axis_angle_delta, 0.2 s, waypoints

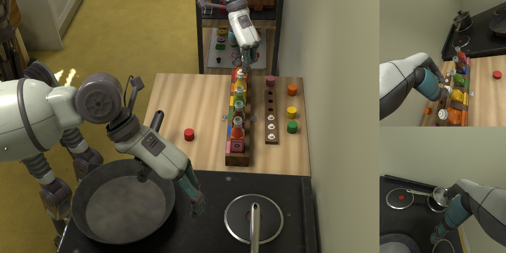R 805 -244 324, 0 0 -100, 100 0 0, 119, tips 21 -14 152, 30 130 154, 6 130 155. L 660 336 203, 2 -2 -100, -88 47 -3, 8, tips 21 -36 153, 24 -75 155, 9 -55 80. Base. Camera 1191 -673 1084, -42 56 -71, 83 55 -5

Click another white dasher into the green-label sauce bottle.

right position: 0.0 -0.1 0.0; index: 0.0 0.0 0.0; middle: 0.0 0.0 0.0
left position: 3.5 0.2 1.0; rotation: 0.27 0.35 0.90 1.2; gripper: 1.6; thumb: 0.0 0.4 0.0; index: -0.1 -0.7 0.0; middle: 0.0 0.0 0.9
base: 0.0 0.0 0.0
